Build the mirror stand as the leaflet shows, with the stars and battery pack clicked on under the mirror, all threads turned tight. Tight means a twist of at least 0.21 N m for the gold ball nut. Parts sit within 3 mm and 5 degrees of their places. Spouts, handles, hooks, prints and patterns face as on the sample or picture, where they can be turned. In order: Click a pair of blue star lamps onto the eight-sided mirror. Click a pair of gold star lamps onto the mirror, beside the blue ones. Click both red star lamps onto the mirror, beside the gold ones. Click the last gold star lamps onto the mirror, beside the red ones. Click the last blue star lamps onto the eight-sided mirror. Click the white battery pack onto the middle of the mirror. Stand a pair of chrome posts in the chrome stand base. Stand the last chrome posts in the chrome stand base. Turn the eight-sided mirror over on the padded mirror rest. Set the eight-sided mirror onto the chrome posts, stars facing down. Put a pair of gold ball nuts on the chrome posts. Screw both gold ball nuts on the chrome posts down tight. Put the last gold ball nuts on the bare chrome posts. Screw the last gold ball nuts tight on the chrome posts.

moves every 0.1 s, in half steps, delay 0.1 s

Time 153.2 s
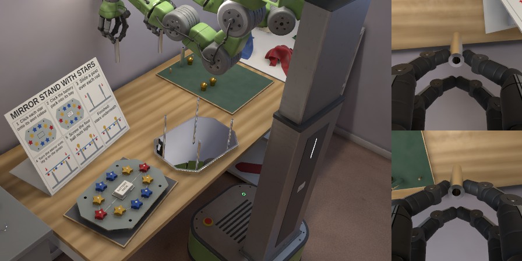C540 R480718660500600500431500428010t518487646i518514646m482505643r482494643e552683651 L441718640500600500431500428011t518513646i518486646m482494643r482505643e503678600

R509496498 L507496496502500501500 B468498508
B455497511
B445496514
B440495516
B438495517
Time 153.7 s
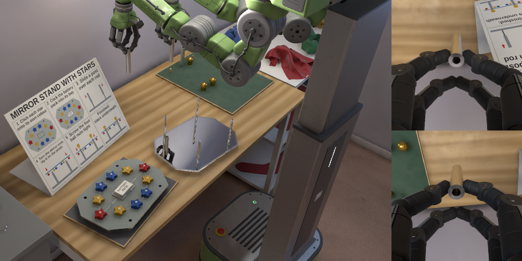C540 R495718642500600500434500425010t518487646i518514646m482505643r482494643e565683638 L456718619500600501434500425011t518513646i518486646m482494643r482505643e518679585

B439495516
B443496514
B452497513
B462497511
B474498507
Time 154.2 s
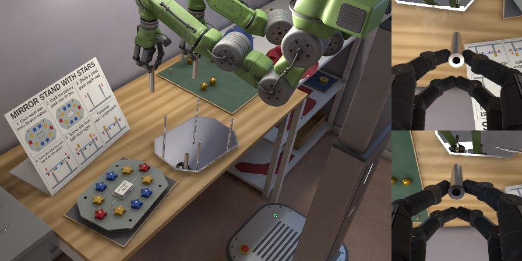C540 R517718616500600500438500421010t518487646i518514646m482505643r482494643e588683614 L480718591500600501438500421011t518513646i518486646m482494643r482505643e545679558

B488499503
hold
hold
hold
hold
